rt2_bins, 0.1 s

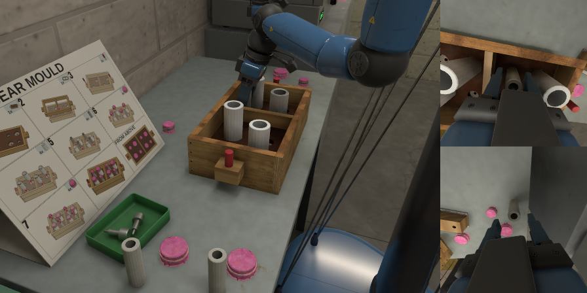R 502 -474 124, 0 0 -100, 14 -99 0, 59. L 400 -5 101, 24 0 -97, 1 -100 1, 47. Base. Camera 128 869 555, 30 -77 -55, -93 -37 0

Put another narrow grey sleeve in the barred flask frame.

0 128 128 128 128 128 128 94 128 128 133 128 128 128 128 128 128 128
